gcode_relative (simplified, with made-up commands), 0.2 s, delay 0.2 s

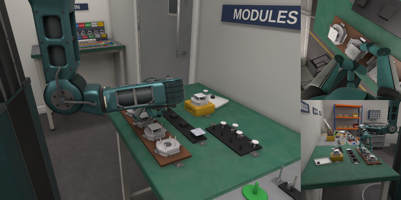R 268 167 57, -15 54 -83, 20 -81 -56, 51, tips 0 30 105, 31 18 152, -31 18 152. Base. Camera 173 -533 429, 15 90 -42, 98 -17 -2

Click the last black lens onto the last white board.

G91 G1 X0.3 Y0.0 Z7.7 A0.0 B0.0 C0.0 S51.8
